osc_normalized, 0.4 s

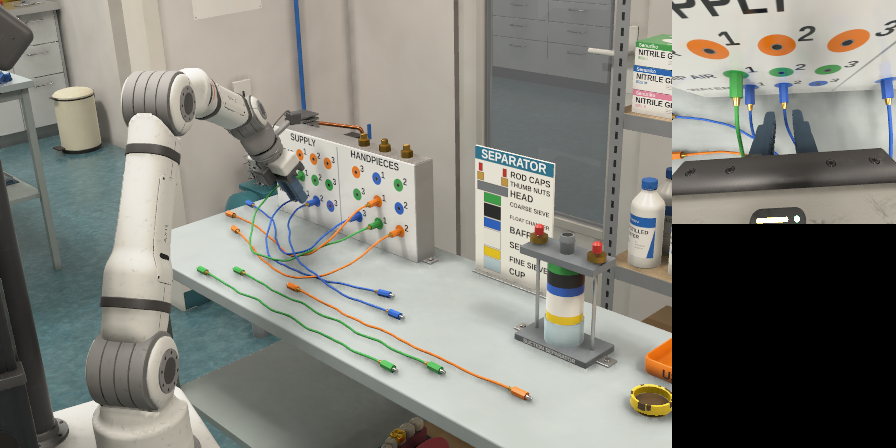R 533 445 84, 49 14 -86, 27 -96 0, 19. Base. Camera -160 -1192 722, 40 84 -37, 89 -45 -6

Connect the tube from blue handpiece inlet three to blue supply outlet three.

[-0.414, 0.196, 0.168, 0.007, 0.004, 0.358, 0.45, 0.000, 0.000, 0.000]
